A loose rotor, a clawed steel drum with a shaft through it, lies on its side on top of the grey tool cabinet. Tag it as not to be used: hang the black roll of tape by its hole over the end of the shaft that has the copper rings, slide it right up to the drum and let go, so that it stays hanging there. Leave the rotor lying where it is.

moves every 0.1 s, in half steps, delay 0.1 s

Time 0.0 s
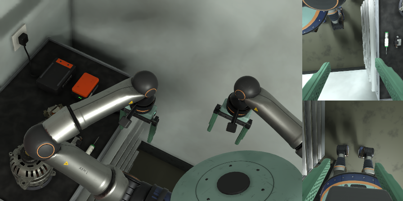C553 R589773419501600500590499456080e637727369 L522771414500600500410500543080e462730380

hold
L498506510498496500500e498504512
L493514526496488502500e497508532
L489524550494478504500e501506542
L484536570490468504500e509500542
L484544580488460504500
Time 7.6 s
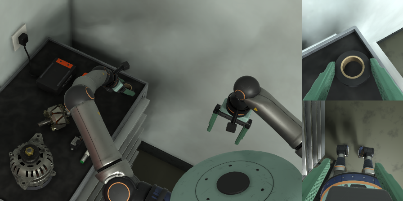C553 R589773419501600500590499456080e637727369 L518846515543582539564503423061e481757435

L463446475472492551500e584444498
L447460464472492551500e546470495
L431476456472492551500e516488496
L418488448472492551500e506498502
L412502441472492551500e506506506
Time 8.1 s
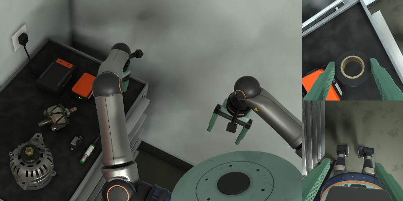C553 R589773419501600500590499456080e637727369 L506833508498598518565515425061e498743434

L408516437472492551500e506514510
L410528439473494549500e510522516
L420534446473494545500e513534522
L441530458479494537500e513538524
L465524473485496528500e511534520
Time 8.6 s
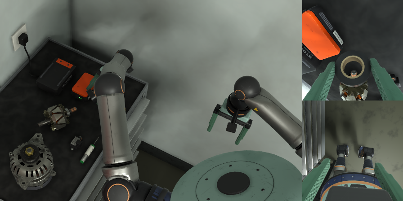C553 R589773419501600500590499456080e637727369 L481839491451587490560525424061e501749438

L482514485491498518500e508524514
L492506496e504512506
hold
hold
hold
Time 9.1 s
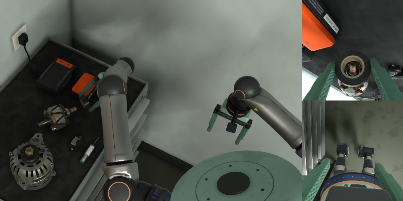C553 R589773419501600500590499456080e637727369 L477841488442580485558528424061e502752440

L498510502
L494522504e490518506
L488526500e476522505
L480522495500500498500e468516499
L474514489e462508493
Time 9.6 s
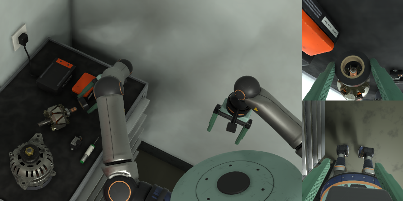C553 R589773419501600500590499456080e637727369 L476845489442580485558527423061e499755441

L472506483e458502489
L473500481e454500485
L472500483
L476500485
L482500487
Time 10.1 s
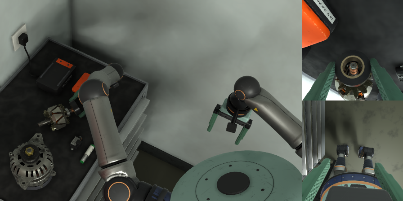C553 R589773419501600500590499456080e637727369 L468847484443581485558527423061e488756438

hold
hold
L500498500
hold
hold
L496500498
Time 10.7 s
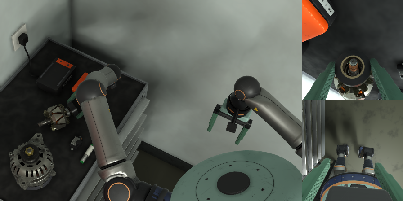C553 R589773419501600500590499456080e637727369 L467847483443581485558527423061e487755437

L494500496500502500500
L494500496
L496500496
L496498496
L494498496
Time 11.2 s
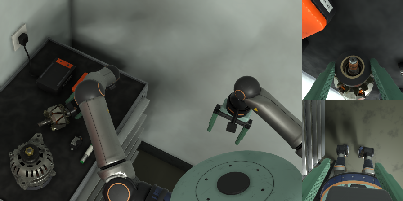C553 R589773419501600500590499456080e637727369 L465847482443581485558527423061e485755436

L494500498
L496500498
L496500498
L494500496
L500500500
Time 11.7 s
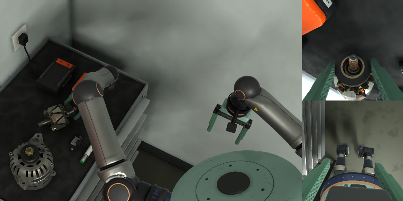C553 R589773419501600500590499456080e637727369 L464846481443581486558527423061e484754435

hold
hold
hold
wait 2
L500502500500500502500
L500506500498500504500
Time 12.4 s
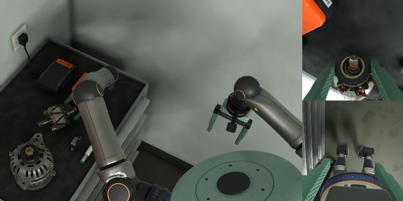C553 R589773419501600500590499456080e637727369 L464847481443581485558527423061e485755436

L500506500498500504500
L500504500496500504500
L500504500496500506500
L500504500496500508500
L498504498494500508500
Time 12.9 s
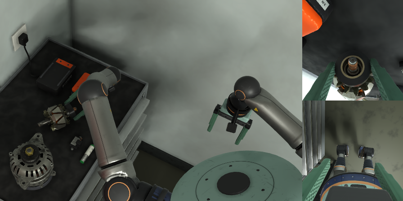C553 R589773419501600500590499456080e637727369 L464847481438576482556528422061e489757438

L498504498494500508500
hold
hold
hold
L498504498502498502500
L496504498504498506500
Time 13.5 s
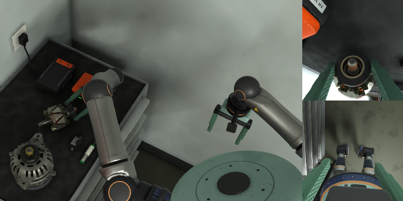C553 R589773419501600500590499456080e637727369 L464848481435573481555528421061e491758440

L496504498506500508500
L496504498508500508500
L496504498510498510500
L494504498512498510500
L494504498514498510500
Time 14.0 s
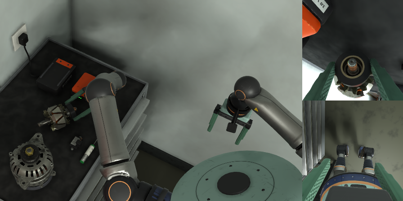C553 R589773419501600500590499456080e637727369 L464848481430570485553537423061e494757440

L496504498516498510500
L498504500516498510500
L496504500516500510500
L496504500516500510500
L496504500516498510500
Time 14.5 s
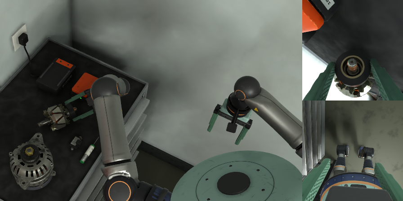C553 R589773419501600500590499456080e637727369 L463848481423563493548552429061e497756441

L496504500516498510500
L496504498514500508500
L496504498510500506500
hold
hold
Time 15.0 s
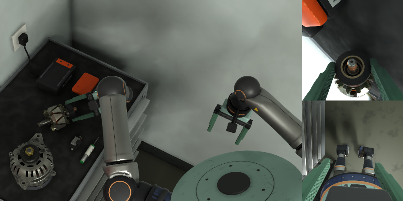C553 R589773419501600500590499456080e637727369 L463847481417556500543564437061e502756442

L498504498486500490500e466506495
L496504496472500483500e440514490
L496504494469500481500e444520492
L496502494467500481500
L494502494467500479500
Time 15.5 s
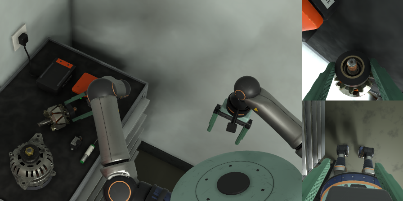C553 R589773419501600500590499456080e637727369 L463848481422562492548550428061e493758440

L494502494473500481500
L496502496494500496500
L496500498516500512500
L494500498527500521500e502492498
L494500500531500521500e494500498
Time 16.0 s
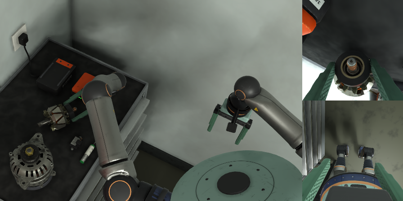C553 R589773419501600500590499456080e637727369 L463848480427566484551538423061e491759440

L494500500531498519500
L496500500529498519500e500506502
L496500498506500504500e480512497
L496502496482500487500
L496502496471498479500
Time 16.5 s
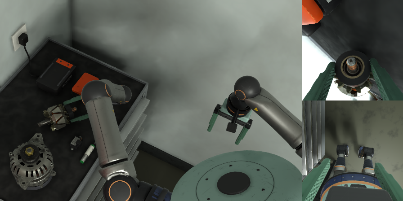C553 R589773419501600500590499456080e637727369 L462848480418557497544560433061e489760440

L496502496469500479500
L496502494467500479500
L496502494471500481500
L498500498494500496500
L498500500518500513500
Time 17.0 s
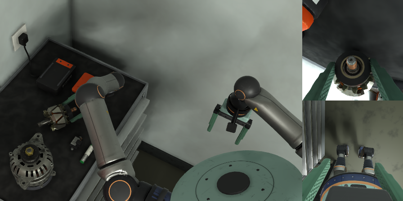C553 R589773419501600500590499456080e637727369 L461848480429568480553531421061e486763439

L496500500529500519500
L496500500531500521500
L496500500531500521500
L496500502527500519500
L496500500506500504500
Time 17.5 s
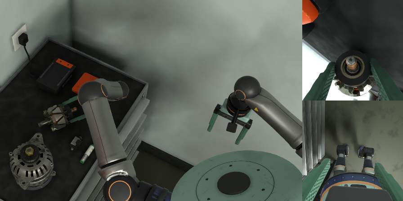C553 R590773419501600500590499456080e637727369 L461848480419559495545556431061e488760439

L496502496482500487500
L494502494471498479500
L496502494471498479500
L498502496480500487500
L498502496
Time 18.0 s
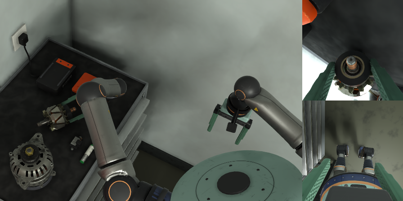C553 R589773419501600500590499456080e637727369 L461848479425565487550543425061e486761439

L498502498498500498500
hold
L500500500500500500500
hold
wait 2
L500500500500500500510
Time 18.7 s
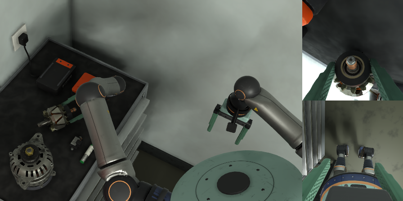C553 R589773419501600500590499456080e637727369 L461848479425565486550541424061e486761439

hold
hold
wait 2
L510492502
L522480503500500500506
L538464505502502498500
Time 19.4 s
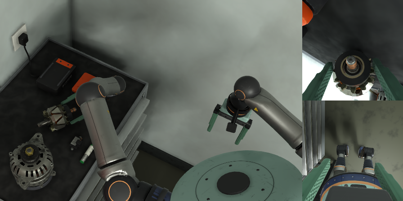C553 R589773419501600500590499456080e637727369 L461847479425565486550541424071e486760439

L550452509502502494507
L558440512504504492500
L562432514506506490500
L558434512506506490500
L548442509504504492500
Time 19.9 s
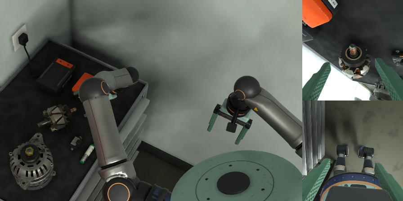C553 R589773419501600500590499456080e637727369 L475833482429570491550541424080e489751436

L534458507504502494500
L522472505502502496500
L512484502
hold
hold
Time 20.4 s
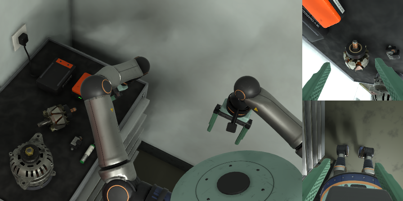C553 R589773419501600500590499456080e637727369 L484823484432573495550541423080e490746433

hold
hold
hold
hold
hold
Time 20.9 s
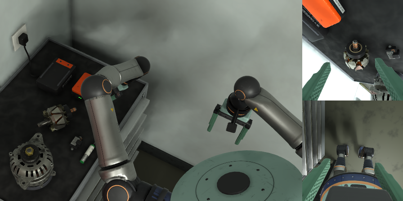C553 R589773419501600500590499456080e637727369 L484823484432573495550541423080e490746434

hold
hold
hold
hold
hold
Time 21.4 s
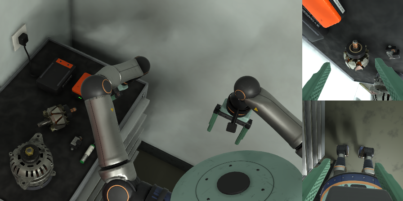C553 R589773419501600500590499456080e637727369 L484823484432573495550541423080e490746434

done
